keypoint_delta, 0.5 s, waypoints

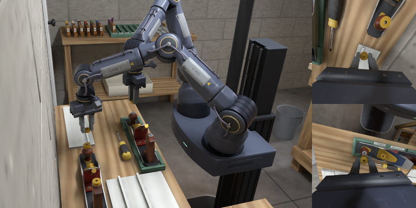R -61 613 1186, 0 100 0, 57 0 -82, 24. L -230 672 1036, -1 100 0, -83 0 -56, 24. Base. Camera 1612, 3 47 88, 100 -6 0

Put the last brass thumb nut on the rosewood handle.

R500500500513500481487500519 L669424437530500506471499494 B500500500
